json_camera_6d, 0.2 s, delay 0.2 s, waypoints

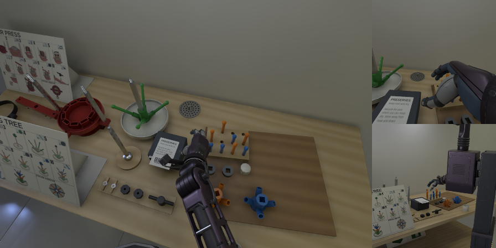R 7 59 654, -32 3 95, 57 -79 21, 54, tips 13 6 105, 20 73 106, 5 73 106, -8 33 56, -18 33 50. Base. Camera 747, -5 -56 -83
{"arm": {"position": [0.007, 0.059, 0.654], "rotation": [-0.755, -0.612, -0.235, 0.575, -0.790, 0.212], "gripper": 0.054, "thumb": [0.013, 0.006, 0.105], "index": [0.020, 0.073, 0.106], "middle": [0.005, 0.073, 0.106], "ring": [-0.008, 0.033, 0.056], "little": [-0.018, 0.033, 0.050]}, "base": [0.000, 0.000, 0.000]}

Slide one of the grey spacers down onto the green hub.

{"arm": {"position": [0.066, 0.117, 0.700], "rotation": [-0.660, -0.732, -0.166, 0.663, -0.672, 0.330], "gripper": 0.054, "thumb": [0.013, 0.006, 0.105], "index": [0.020, 0.073, 0.106], "middle": [0.005, 0.073, 0.106], "ring": [-0.008, 0.033, 0.056], "little": [-0.018, 0.033, 0.050]}, "base": [0.000, -0.001, 0.000]}
